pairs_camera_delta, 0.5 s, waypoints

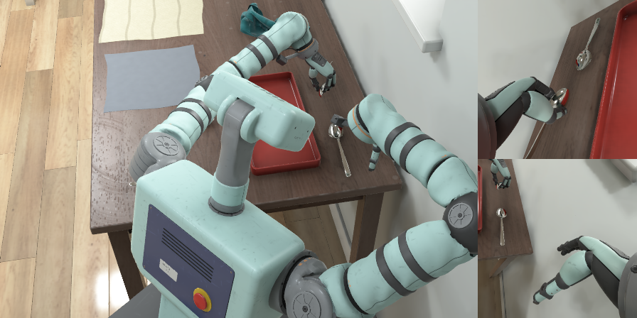R 311 -11 1322, 4 69 72, 70 -54 47, 81, tips 13 -10 103, 18 89 104, 3 90 105. L 227 -195 1742, 2 63 77, -91 -31 28, 0, tips 14 -33 103, 17 -45 104, 3 -46 105. Base. Camera 1192, -5 -69 -72

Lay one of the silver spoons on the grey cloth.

R: position x=+0 y=+0 z=+0 rotation rx=+0.1 ry=+0.0 rz=+0.0 | L: position x=-6 y=-18 z=-19 rotation rx=-0.1 ry=-0.2 rz=-0.2 thumb thumb_x=+1 thumb_y=-13 thumb_z=-5 index index_x=+0 index_y=+8 index_z=-4 middle middle_x=+0 middle_y=+4 middle_z=-2
